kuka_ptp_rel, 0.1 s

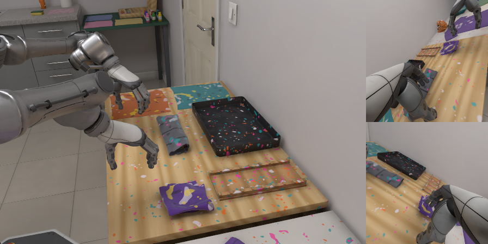R joints 90 86 -89 128 -115 54 -104, 517 -241 933, 0 14 -99, 100 0 0, 77, tips 11 4 134, 25 98 136, 6 98 135, -11 98 132. L joints 62 54 -59 138 51 -76 60, 536 70 933, 1 -3 -100, -82 57 -2, 69, tips 12 -9 134, 25 -94 135, 7 -93 135, -11 -94 131. Torso joints 633. Base. Camera 523 -934 1427, 17 85 -49, 98 -21 -4

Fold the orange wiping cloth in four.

R: PTP_REL {A1 0.03, A2 0.02, A3 0.02, A4 0.09, A5 -0.02, A6 0.06, A7 0.07}
R: GRIP(77.3)
L: PTP_REL {A1 -0.01, A2 0.04, A3 0.02, A4 0.09, A5 -0.01, A6 -0.02, A7 0.04}
L: GRIP(69.0)
SET_base({forward 0.0, left 31.2, turn_left -0.10})
